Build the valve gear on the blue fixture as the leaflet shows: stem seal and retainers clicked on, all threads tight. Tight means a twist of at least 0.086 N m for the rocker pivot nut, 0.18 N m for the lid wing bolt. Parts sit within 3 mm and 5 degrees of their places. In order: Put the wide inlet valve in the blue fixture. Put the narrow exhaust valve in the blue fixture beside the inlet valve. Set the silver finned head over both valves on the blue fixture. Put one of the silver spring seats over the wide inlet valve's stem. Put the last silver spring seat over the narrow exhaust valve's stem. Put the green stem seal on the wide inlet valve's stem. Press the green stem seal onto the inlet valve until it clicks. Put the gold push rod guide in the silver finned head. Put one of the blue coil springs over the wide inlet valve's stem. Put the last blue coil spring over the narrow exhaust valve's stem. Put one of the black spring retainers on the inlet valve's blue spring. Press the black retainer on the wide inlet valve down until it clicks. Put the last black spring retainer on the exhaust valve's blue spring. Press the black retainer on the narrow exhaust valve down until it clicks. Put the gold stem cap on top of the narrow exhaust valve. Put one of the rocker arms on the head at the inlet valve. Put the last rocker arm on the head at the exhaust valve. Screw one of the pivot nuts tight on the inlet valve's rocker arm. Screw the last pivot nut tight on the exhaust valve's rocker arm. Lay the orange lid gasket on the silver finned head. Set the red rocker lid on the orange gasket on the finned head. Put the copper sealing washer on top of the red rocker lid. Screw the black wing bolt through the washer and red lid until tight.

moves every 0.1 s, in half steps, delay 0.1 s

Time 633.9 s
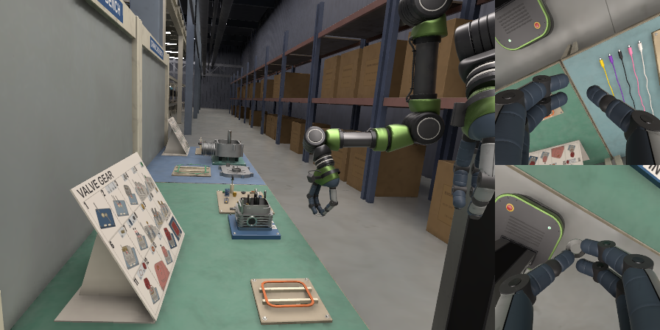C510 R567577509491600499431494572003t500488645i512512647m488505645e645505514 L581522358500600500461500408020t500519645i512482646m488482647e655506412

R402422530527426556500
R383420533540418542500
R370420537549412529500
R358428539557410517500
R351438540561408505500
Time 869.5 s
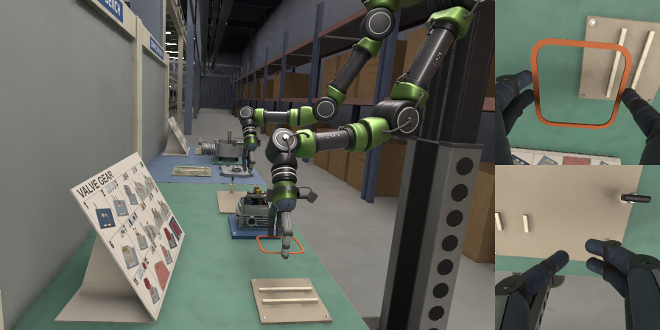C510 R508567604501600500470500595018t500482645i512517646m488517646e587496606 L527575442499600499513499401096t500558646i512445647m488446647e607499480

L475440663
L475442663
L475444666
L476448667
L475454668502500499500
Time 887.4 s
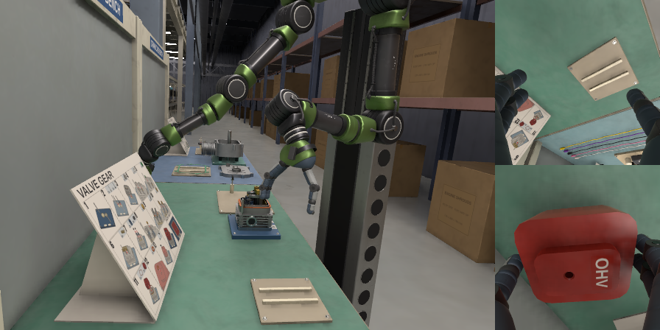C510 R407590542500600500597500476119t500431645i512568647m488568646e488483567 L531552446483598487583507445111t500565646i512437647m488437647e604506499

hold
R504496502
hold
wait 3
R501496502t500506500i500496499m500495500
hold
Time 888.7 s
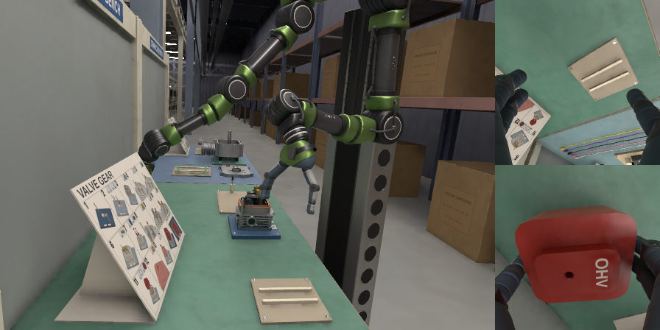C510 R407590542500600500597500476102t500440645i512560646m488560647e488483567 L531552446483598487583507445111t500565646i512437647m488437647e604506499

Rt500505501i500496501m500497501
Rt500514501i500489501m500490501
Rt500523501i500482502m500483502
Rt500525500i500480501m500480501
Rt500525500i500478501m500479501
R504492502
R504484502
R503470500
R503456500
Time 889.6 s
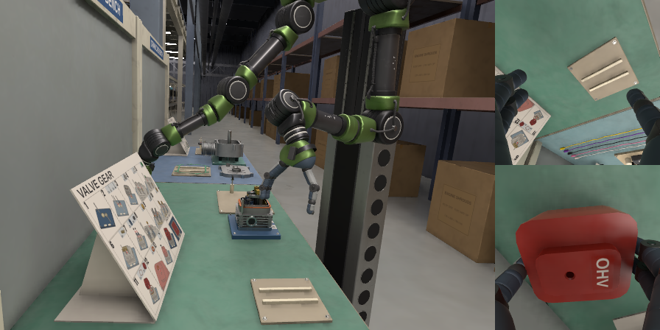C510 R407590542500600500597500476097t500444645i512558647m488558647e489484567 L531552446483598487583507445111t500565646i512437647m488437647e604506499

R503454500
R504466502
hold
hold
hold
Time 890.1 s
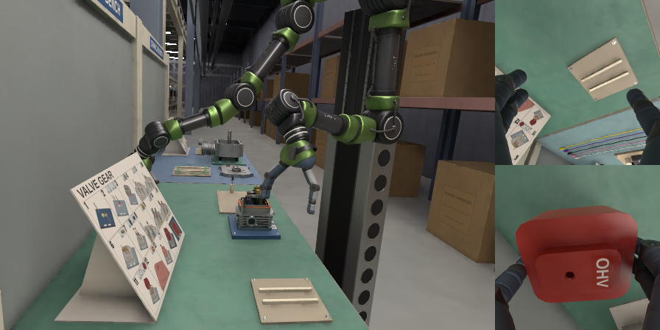C510 R408583542500600500597500476097t500444645i512558647m488558647e496490570 L531552446483598487583507445111t500565646i512437647m488437647e604506499

hold
hold
hold
B497498500
B490494500
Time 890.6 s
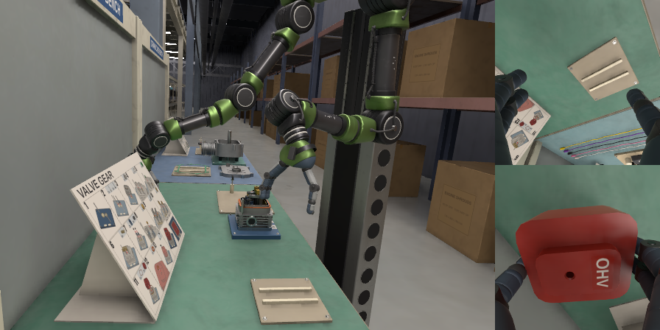C510 R408583542500600500597500476097t500444645i512558647m488558647e496490570 L531552446483598487583507445111t500565646i512437647m488437647e604506499

B478487500
B466480500
B456473500
B449469501
B444467501
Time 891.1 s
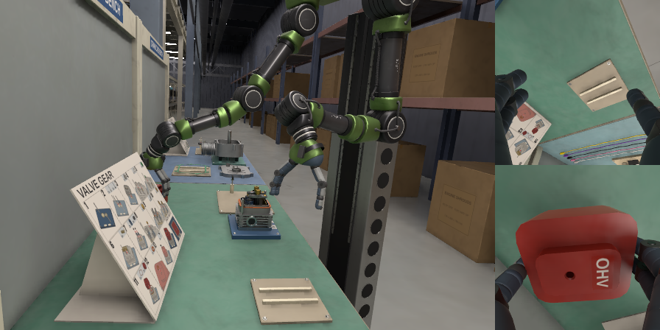C510 R417583556500600500597500476097t500444645i512558647m488558647e505491583 L540552460483598487583507445111t500565646i512437647m488437647e612506511

B443466500
B445467500
B450470500
B457475501
B466480500
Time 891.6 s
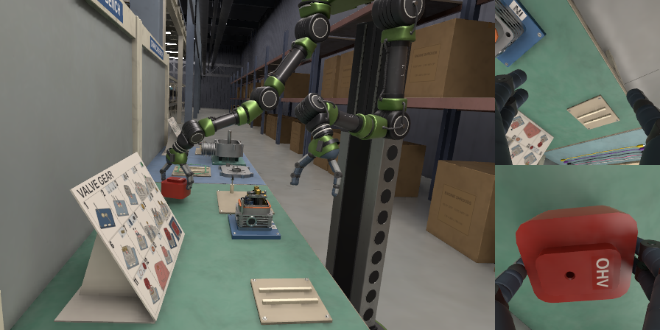C510 R434583584500600499597500476097t500444645i512558647m488558647e520490610 L557552488483598487583507445111t500565646i512437647m488437647e629506538

B477486500
B489493500
hold
hold
hold
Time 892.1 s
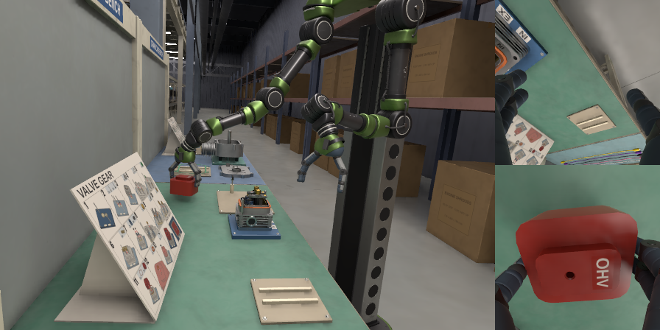C510 R439583592500600499597500476097t500444645i512558647m488558647e527490620 L562552496483598487583507445111t500565646i512437647m488437647e635506549

hold
hold
hold
hold
hold
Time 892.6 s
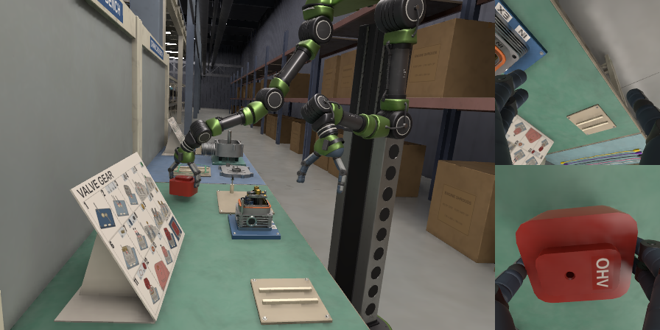C510 R439583592500600500597500476097t500444645i512558647m488558647e527490620 L562552496483598487583507445111t500565646i512437647m488437647e635506549

hold
hold
hold
hold
R519478489500516500500
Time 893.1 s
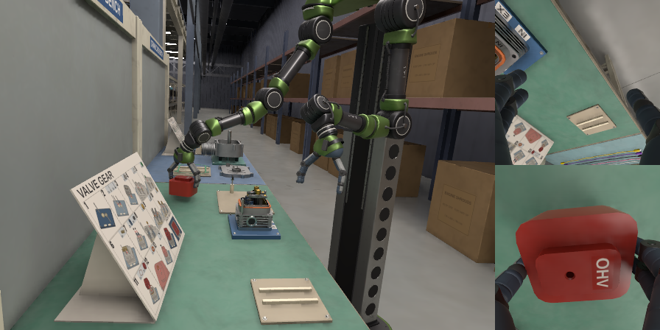C510 R438583591500600500597500476097t500444645i512558647m488558647e527490620 L562552496483598487583507445111t500565646i512437647m488437647e635506549

R534462473500534500500
R559442446500560500500
R577432427498582501500
R594428413495598507500
R600428407488606513500
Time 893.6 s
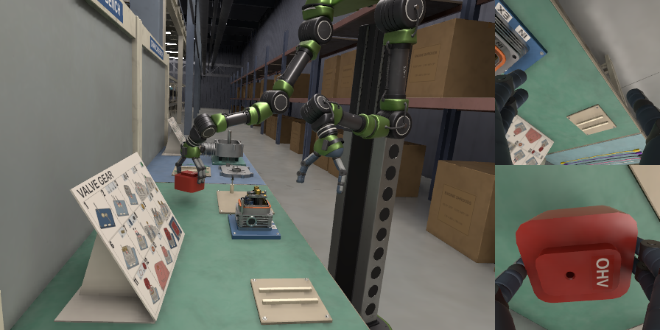C510 R448574583500600499584500445097t500444645i512558647m488558647e533492618 L562552496483598487583507445111t500565646i512437647m488437647e635506549

R604432409476606521500
R602436413464604526500
R602442416454600524500
R602444416446598518500
R601446415441598506500
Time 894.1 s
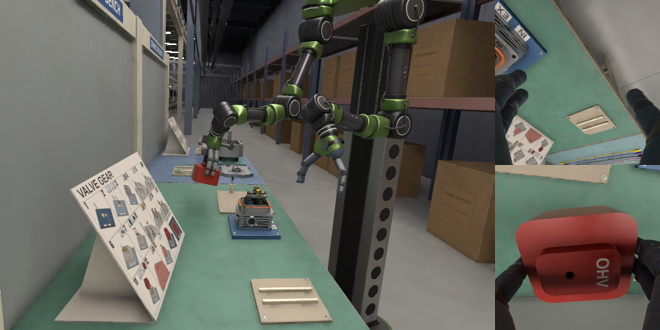C510 R468561564478596484526490404097t500444645i512558647m488558647e546497615 L562552496483598487583507445111t500565646i512437647m488437647e635506549

R601448412438598493500
R601450409439596479500
R603452408441594469500
R603454408448592458500
R603460408454592450500
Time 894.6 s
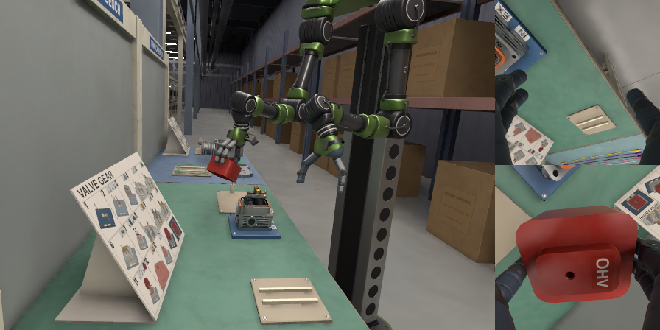C510 R488551545467588465459453422097t500444645i512558647m488558647e554500618 L562552496483598487583507445111t500565646i512437647m488437647e635506549

R600466407468592443500
R595476409486590438500
R585492415511584437500
R572508424533576437500
R551522442548556445500
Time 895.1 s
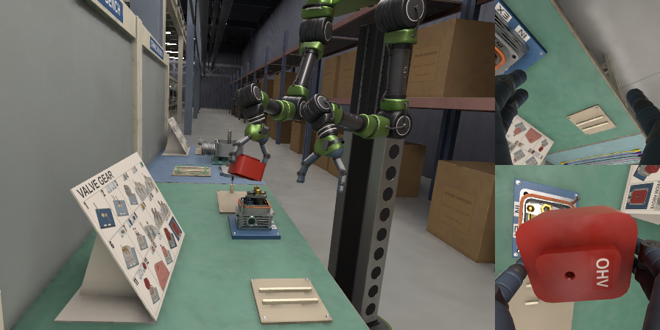C510 R508547527480594472408472472097t500444645i512558647m488558647e553498611 L562552496483598487583507445111t500565646i512437647m488437647e635506549

R531528462551536458500
R517520483536516474500
R507508496519506489500
hold
hold
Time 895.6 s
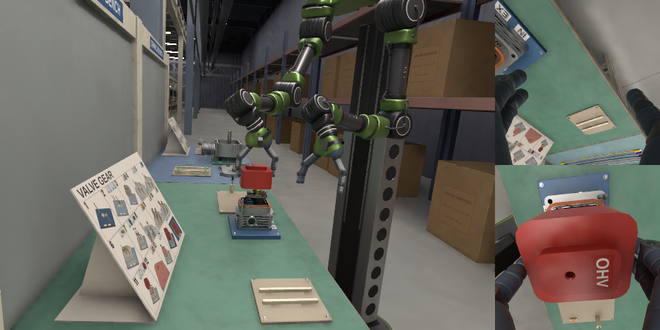C510 R513552521500600500401500488097t500444645i512558647m488558647e543484592 L562552495483598487583507445111t500565646i512437647m488437647e635506549

hold
hold
hold
hold
R498500501
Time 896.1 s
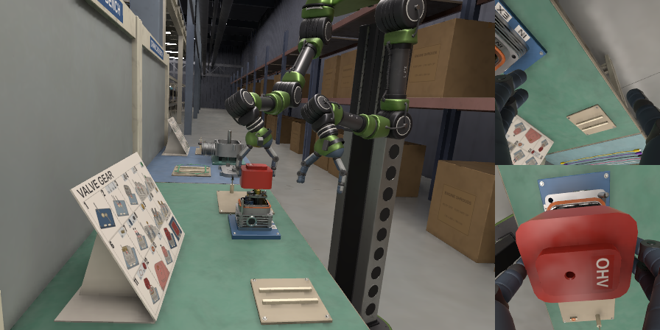C510 R514551521500600500401500488097t500444645i512558647m488558647e543484591 L562552496483598487583507445111t500565646i512437647m488437647e635506549

hold
hold
hold
R503504500
R503512497499498498500
R506520498
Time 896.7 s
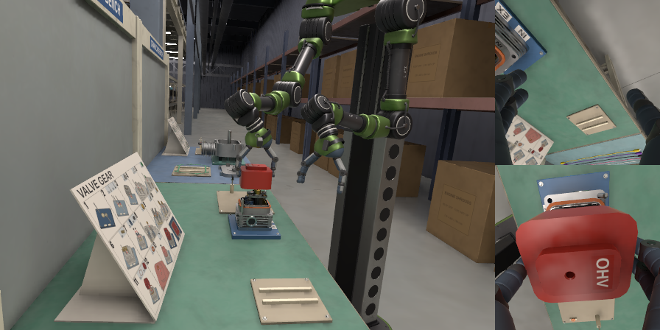C510 R513552521500600500401500488097t500444645i512558647m488558647e542484591 L562552496483598487583507445111t500565646i512437647m488437647e635506549

R504526499
R503538500
R500548503
R501552504
R501546504
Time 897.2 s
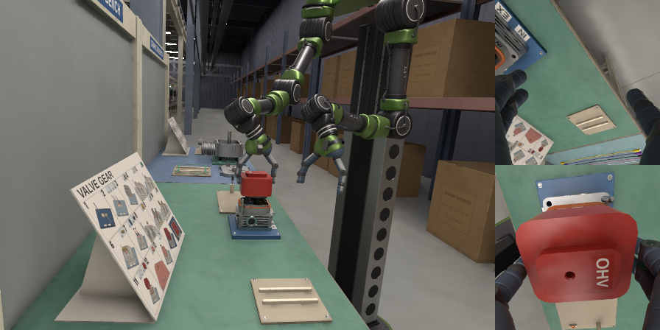C510 R514559520501600500401501487097t500444645i512558647m488558647e541482589 L562552495483598487583507445111t500565646i512437647m488437647e635506549

R501536502
R503528503
hold
R501506504
hold
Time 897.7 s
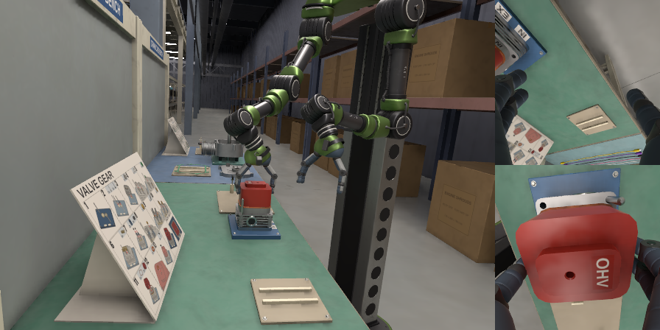C510 R514567520500600500401500488097t500444645i512558646m488558647e539478586 L562552495483598487583507445111t500565646i512437647m488437647e635506549

R501500504
R501500504500500500500
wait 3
Rt500513501i500489501m500490501
Rt500499500i500500501m500500501
Rt500498500i500501500m500501500
Rt500498500i500502500m500502500
Rt500497500i500503500m500503500
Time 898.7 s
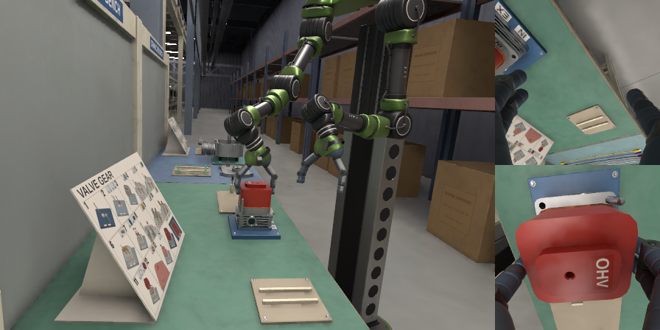C510 R514567520500600500401500488101t500442645i512560647m488560647e539478586 L562552495483598487583507445111t500565646i512437647m488437647e635506549

Rt500491500i500508500m500508500
Rt500490500
Rt500494500i500504500m500503500
hold
Ri500499500
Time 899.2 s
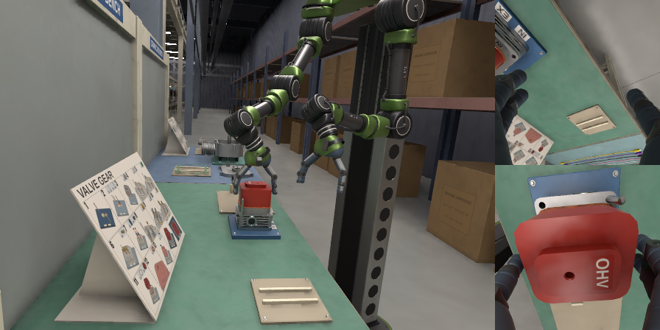C510 R514567520500600500401500488119t500432645i512568647m488567647e539478586 L562552496483598487583507445111t500565646i512437647m488437647e635506549

R501488502
R501468502497500503500
R503446503
R502430506494500502500
R502426506494500502500
R501432504494500502500
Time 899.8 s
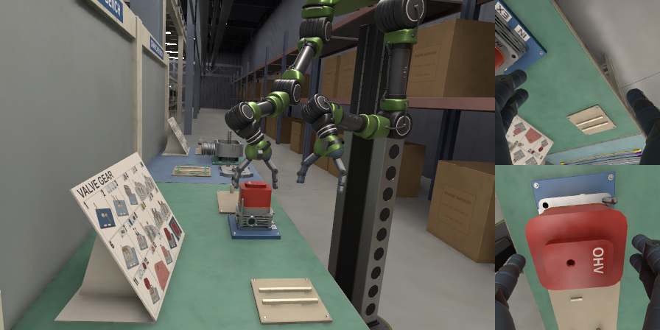C510 R514560520499600498401499488118t500432645i512567647m488567647e542483590 L562552495483598487583507445111t500565646i512437647m488437647e635506549

R500448503
R501468502
hold
hold
hold
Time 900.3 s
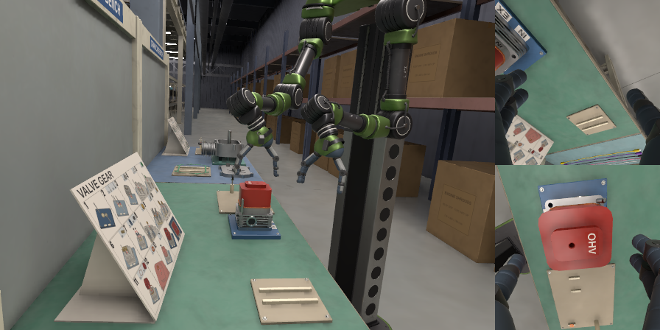C510 R514551520498600496401497488118t500432645i512567647m488567647e544486593 L562552496483598487583507445111t500565646i512437647m488437647e635506549

hold
hold
hold
R501498504
R501498504498500501500
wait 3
B499499500
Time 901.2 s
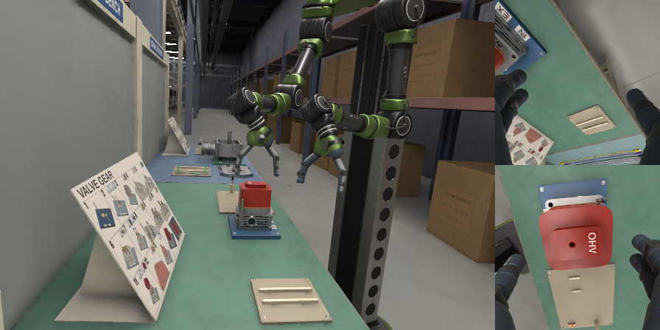C510 R514551521497600495401497488118t500432645i512567647m488567647e544487594 L562552496483598487583507445111t500565646i512437647m488437647e635506549

B492496500
B482490500
B474486500
B477486500
hold
